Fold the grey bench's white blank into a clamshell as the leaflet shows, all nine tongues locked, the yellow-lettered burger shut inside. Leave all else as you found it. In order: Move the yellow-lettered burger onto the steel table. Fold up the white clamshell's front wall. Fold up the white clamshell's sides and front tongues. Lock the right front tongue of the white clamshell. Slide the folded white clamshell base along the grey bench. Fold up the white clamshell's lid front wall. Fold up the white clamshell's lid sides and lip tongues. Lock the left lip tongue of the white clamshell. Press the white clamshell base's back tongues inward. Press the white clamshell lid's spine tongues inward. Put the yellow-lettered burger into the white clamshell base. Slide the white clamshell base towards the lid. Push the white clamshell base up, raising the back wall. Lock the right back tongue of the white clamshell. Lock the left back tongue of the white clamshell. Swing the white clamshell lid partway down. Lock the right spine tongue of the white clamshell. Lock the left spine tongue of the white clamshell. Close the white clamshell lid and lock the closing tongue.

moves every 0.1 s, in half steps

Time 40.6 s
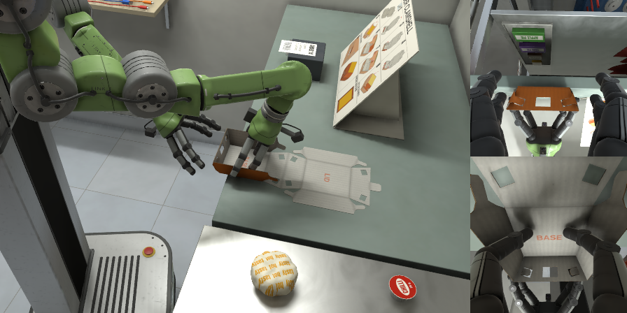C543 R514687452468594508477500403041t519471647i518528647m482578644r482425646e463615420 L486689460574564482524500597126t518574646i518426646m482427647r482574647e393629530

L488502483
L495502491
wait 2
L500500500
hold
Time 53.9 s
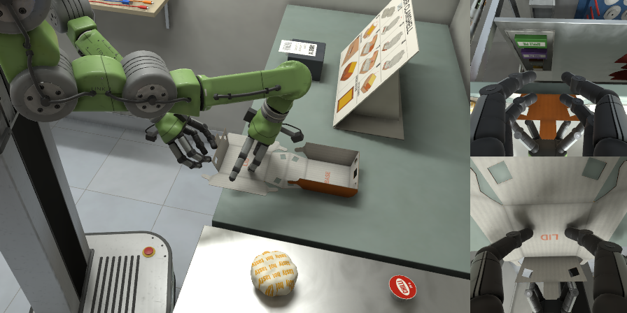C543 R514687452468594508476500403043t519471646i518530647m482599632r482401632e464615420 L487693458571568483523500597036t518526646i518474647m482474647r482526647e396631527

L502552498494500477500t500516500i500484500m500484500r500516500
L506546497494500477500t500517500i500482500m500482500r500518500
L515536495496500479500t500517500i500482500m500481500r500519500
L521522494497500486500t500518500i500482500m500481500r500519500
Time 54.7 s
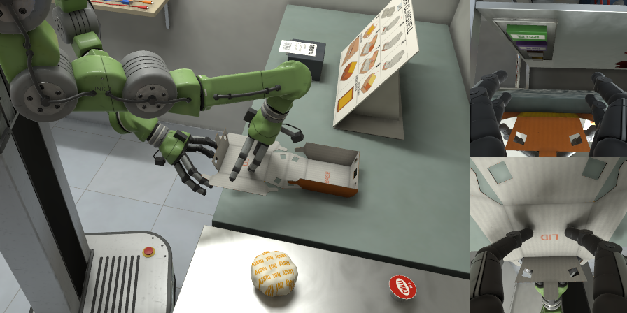C543 R514687452468594508476500403043t519471646i518530647m482599632r482401632e464615420 L492704457584550480524500597123t518570647i518431647m482431647r482569647e399638525

L517476496500500500500t500505500m500495500
L517466496500500502500
L512460497501500508500t500501499
L510458497503500514500
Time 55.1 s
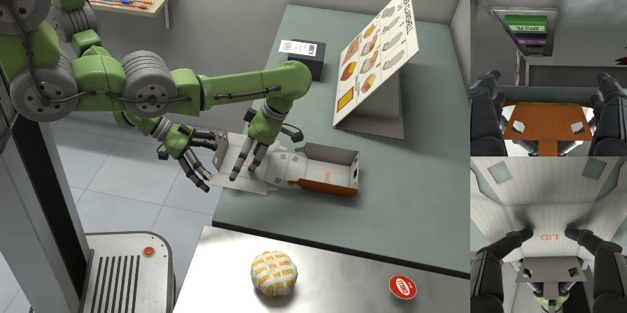C543 R514687452468594508476500403043t519471646i518530647m482599632r482401632e464615420 L495697456583552480524500597126t518574647i518426646m482426646r482574647e398636524

L510458497504500519500
L511460495504500517500
L507474495503500510500r500501500
hold
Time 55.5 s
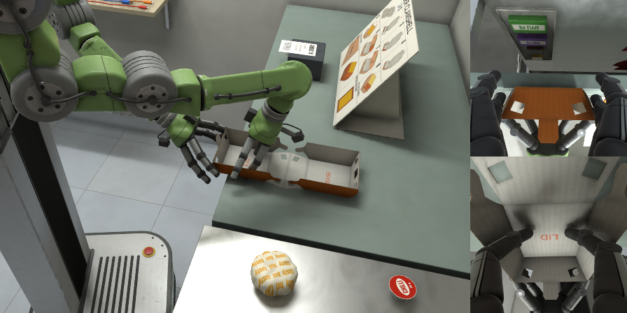C543 R514687452468594508476500403043t519471646i518530647m482599632r482401632e464615420 L496691456577561481524500597126t518574646i518426646m482426646r482575646e397633523

hold
R496514498 L502500498
Rm500495505r500505504 Lr500498501
Rm500490507r500510507 Lr500497501
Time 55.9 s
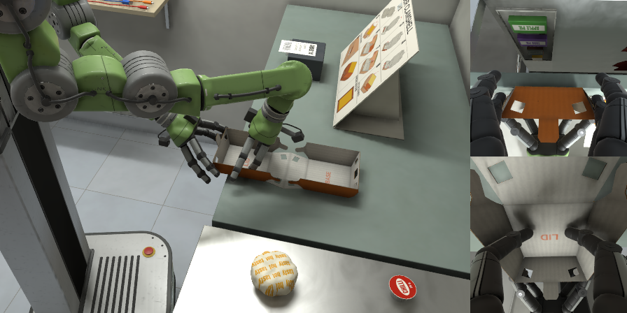C543 R514687452468594508476500403043t519471646i518530647m482599632r482401632e464615420 L496691456577561482523500597126t518573646i518426646m482426646r482576646e398633522

hold
Rm500490506r500510506 Lr500497501
Rm500490506r500510506 Lr500497501
Rm500490506r500510506 Lr500497501
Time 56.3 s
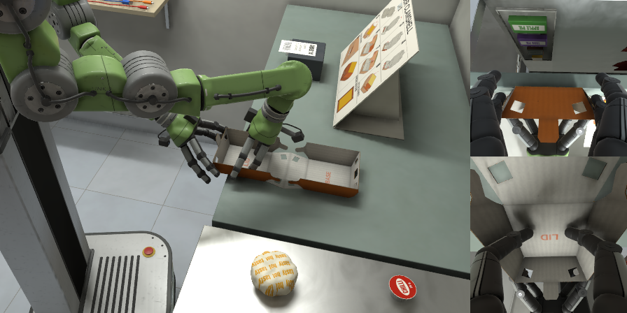C543 R514687452468594508476500403043t519472646i518530647m482584642r482415642e464615420 L496691456577561482523500597126t518574646i518426646m482426646r482575646e398633522

Rm500489505r500511505 Lr500497501
Rm500489505r500511505
Rm500489505r500511505
Rm500489505r500511504
Rr500511504
hold
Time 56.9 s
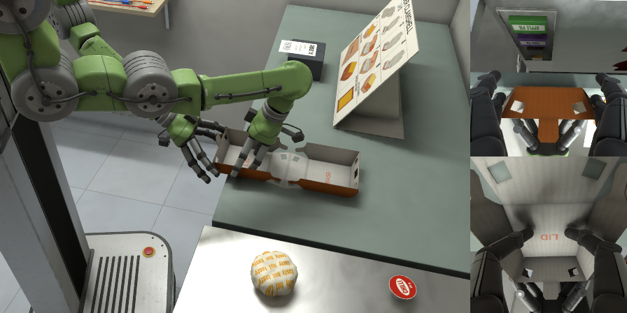C543 R514687452467594508476500403042t519472646i518530647m482579644r482424646e464615420 L496691456577561482523500597126t518574646i518426646m482426646r482574646e398633522

Lm500501501r500497502
L500500498500500502500
L492500501502500504500
L482498502501500506500
L476496503501500506500r500496501
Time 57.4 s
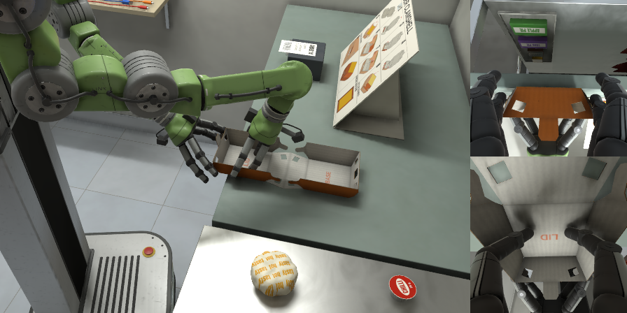C543 R514687452467594508476500403042t519472646i518530647m482579644r482424646e464615420 L495690456576563482523500597126t518574646i518426646m482426647r482574647e397632523

L474494503r500498500
L477494494m500500499r500502499
L484494480
L493496471m500499499
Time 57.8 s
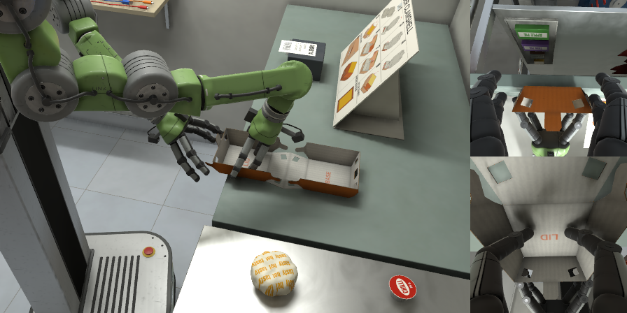C543 R514687452467594508476500403042t519472646i518530647m482579644r482424645e464615420 L489689455575564482523500597126t518573646i518426646m482427647r482573647e398631526

L499498472
L504498478
L510498485
L509500493r500499500
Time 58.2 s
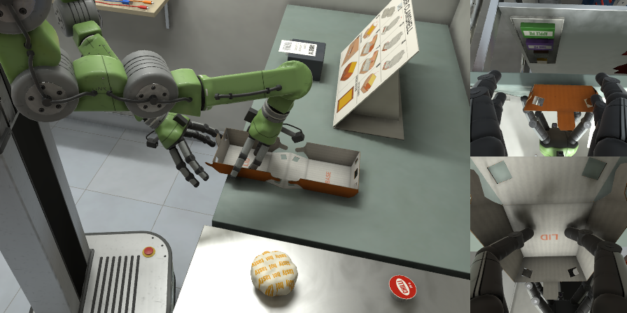C543 R514687452467594508476500403042t519472646i518530647m482579644r482424645e464615420 L489688451575564482523500597126t518573646i518426646m482426646r482575647e401632524

L508500497
L508500497
hold
Lr500498501
